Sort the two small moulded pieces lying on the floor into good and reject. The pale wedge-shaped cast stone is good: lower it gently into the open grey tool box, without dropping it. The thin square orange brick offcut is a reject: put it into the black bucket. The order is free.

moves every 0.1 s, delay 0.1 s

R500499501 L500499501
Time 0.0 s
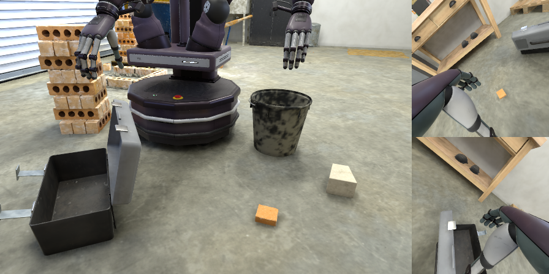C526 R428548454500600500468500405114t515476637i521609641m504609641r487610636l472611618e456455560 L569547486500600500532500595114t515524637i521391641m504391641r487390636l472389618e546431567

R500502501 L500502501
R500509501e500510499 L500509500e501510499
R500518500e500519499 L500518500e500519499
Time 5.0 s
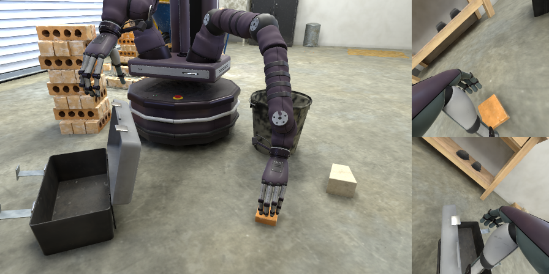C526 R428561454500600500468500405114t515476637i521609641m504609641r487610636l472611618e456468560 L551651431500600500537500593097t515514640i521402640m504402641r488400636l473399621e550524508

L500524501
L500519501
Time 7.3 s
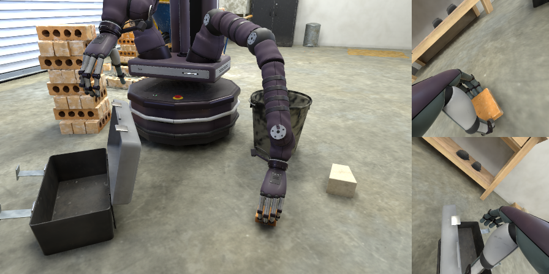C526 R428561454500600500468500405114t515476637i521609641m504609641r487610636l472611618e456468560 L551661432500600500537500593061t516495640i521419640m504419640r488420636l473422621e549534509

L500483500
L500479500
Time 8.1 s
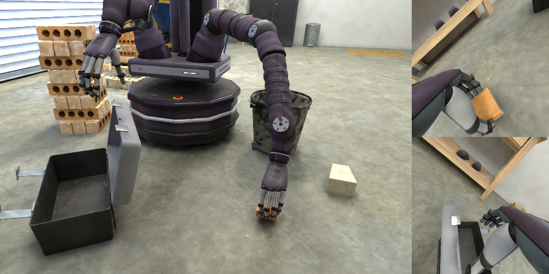C526 R428561454500600500468500405114t515476637i521609641m504609641r487610636l472611618e456467560 L551654432500600500537500593061t516495640i521419640m504419640r488420636l473422621e549527508

L503469506502493499500
L507461512504491498500
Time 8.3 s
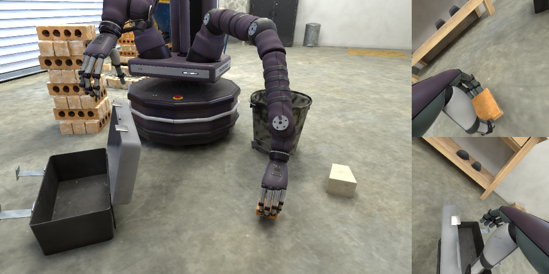C526 R428561454500600500468500405114t515476637i521609641m504609641r487610636l472611618e456467560 L551651432500600501534499594061t515495640i521419640m504419640r488420636l473422621e549522508

L512453521505488498500
L516449529506487498500
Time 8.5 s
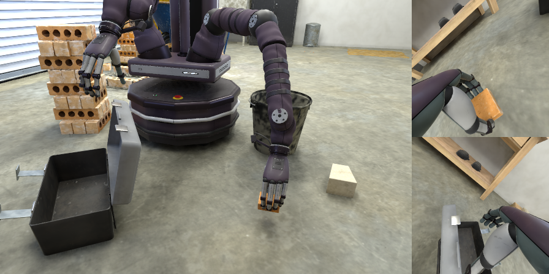C526 R428561454500600500468500405114t515476637i521609641m504609641r487610636l472611618e456467560 L552644434501600503529497596061t515495640i521419640m504419640r488420636l473422621e548512508

L522450537506485498500
L524453542506485499500
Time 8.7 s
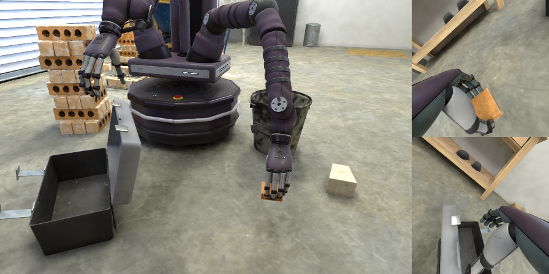C526 R428561454500600500468500405114t515476637i521609641m504609641r487610636l472611618e456467560 L555636440502600506521493598061t515495640i521419640m504419640r488420636l473422621e548501510

L526456545506485499500
L527459548507486499500
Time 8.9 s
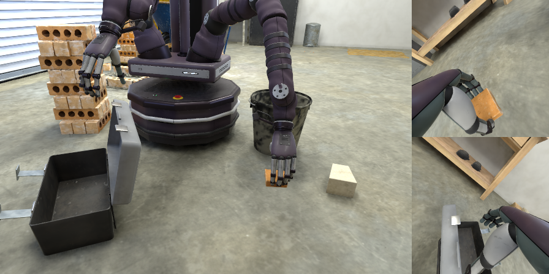C526 R428561454500600500468500405114t515476637i521609641m504609641r487610636l472611618e456467560 L559628447502600510512490599061t515495640i521419640m504419640r488420636l473422621e548491514

L527461549507486500500
L527462550507487500500
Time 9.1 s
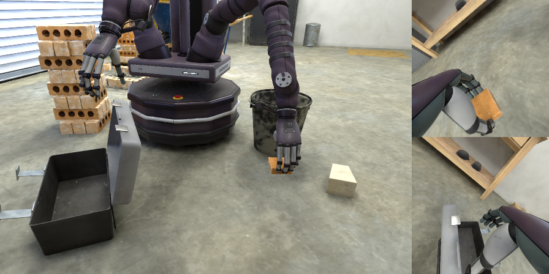C526 R428561454500600500468500405114t515476637i521609641m504609641r487610636l472611618e456467560 L563623453501599512505488599061t515495640i521419640m504419640r488420636l473422621e548487515

L527462550506487500500
L526462550506487500500
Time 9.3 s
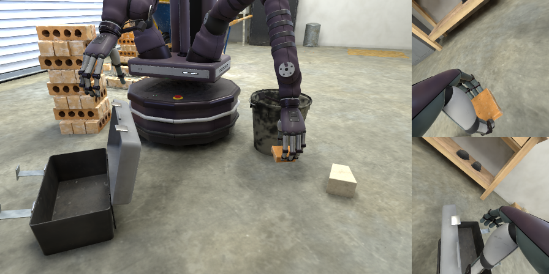C526 R428561454500600500468500405114t515476637i521609641m504609641r487610636l472611618e456467560 L569615464500599517495483598061t515495640i521419640m504419640r488420636l473422621e547476521

L525461551506487500500
L524461551506487501500e482467520
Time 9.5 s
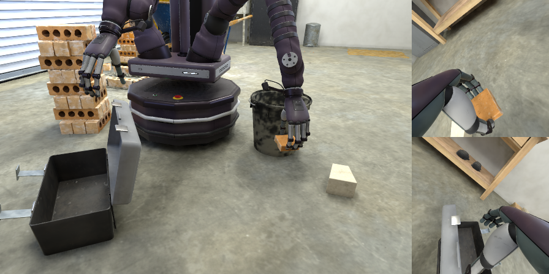C526 R428561454500600500468500405114t515476637i521609641m504609641r487610636l472611618e456467560 L572610471499598519489481598061t515495640i521419640m504419640r488420636l473422621e546473523

L523460551506487501500e482469521
L522460551506488501500
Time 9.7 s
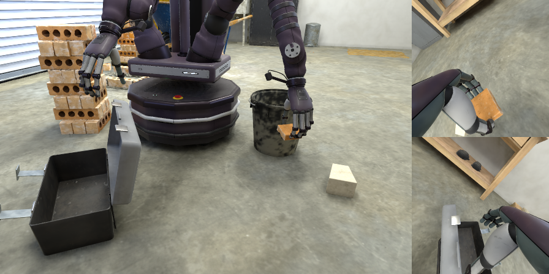C526 R428561454500600500468500405114t515476637i521609641m504609641r487610636l472611618e456468560 L577602482496597523480477595061t515495640i521419640m504419640r488420636l473422621e542463529

L519460552506488501500
L517462554506488501500
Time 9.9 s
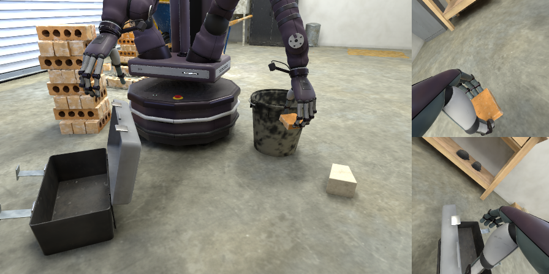C526 R428561454500600500468500405114t515476637i521609641m504609641r487610636l472611618e456468560 L580595491494597525473474593061t515495640i521419640m504419640r488420636l473422621e540458534

L514465556506488502500
L512470559506489502500
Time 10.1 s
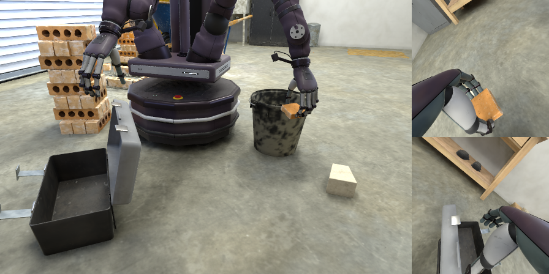C526 R428561454500600500468500405114t515476637i521609641m504609641r487610636l472611618e456468560 L583588500491596527466471590061t515495640i521419640m504419640r488420636l473422621e538453540

L509476562505489502500
L506482565505490502500
